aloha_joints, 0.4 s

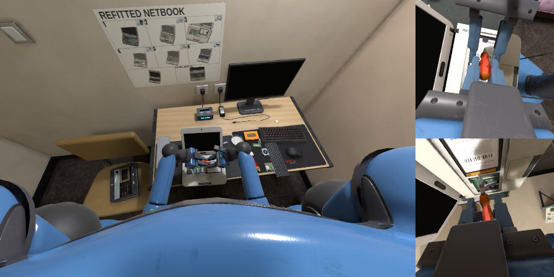R joints -4 -10 107 45 -91 98, 371 -36 849, 1 71 -70, -100 1 0, 32. L joints -14 -8 110 41 -90 -72, 370 -10 869, -1 -68 -73, -100 1 0, 20. Torso joints 705. Base. Head -5 60. Camera 96 -5 1614, 49 -4 -87, -8 -100 0
[-0.250, -0.147, 1.923, 0.721, -1.567, -1.259, 0.21, -0.072, -0.183, 1.872, 0.787, -1.596, 1.712, 0.35, 0.705, 0.000, 0.000, 0.000, -0.081, 1.051]

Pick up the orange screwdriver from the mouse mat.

[-0.243, -0.148, 1.920, 0.722, -1.568, -1.267, 0.00, -0.030, -0.184, 1.909, 0.792, -1.651, 1.710, 0.35, 0.705, 0.000, 0.000, 0.000, -0.081, 1.051]
